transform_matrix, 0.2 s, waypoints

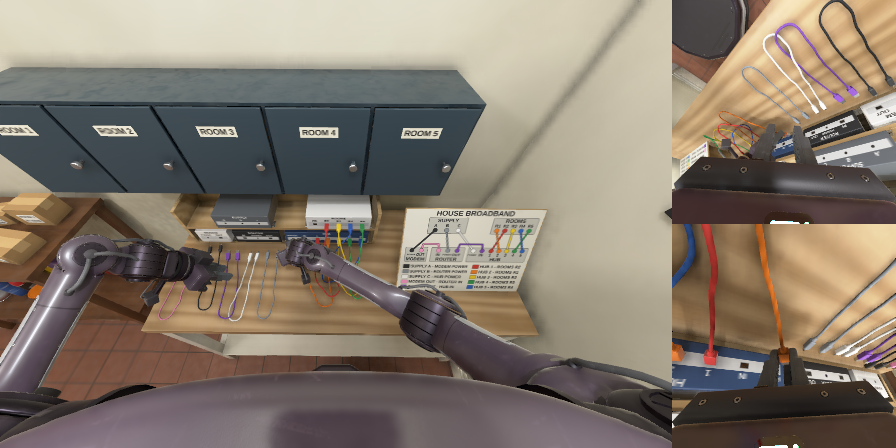R 555 163 53, 50 28 -82, -50 87 0, 14. L 411 318 184, 32 -33 -89, 72 70 0, 25. Base. Head 0 52. Camera 130 4 769, 61 0 -79, 0 -100 0
right matrix: -0.710 -0.498 0.498 0.555 -0.409 0.867 0.284 0.163 -0.573 -0.002 -0.819 0.053; gripper: 0.014
left matrix: -0.623 0.715 0.317 0.411 0.634 0.699 -0.330 0.318 -0.458 -0.005 -0.889 0.184; gripper: 0.025
base: 0.000 0.000 0.000
head: -0.001 0.907

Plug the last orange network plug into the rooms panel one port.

right matrix: -0.740 -0.414 0.529 0.554 -0.336 0.910 0.242 0.149 -0.582 0.002 -0.813 0.093; gripper: 0.000
left matrix: -0.623 0.715 0.317 0.410 0.634 0.699 -0.330 0.318 -0.457 -0.005 -0.889 0.184
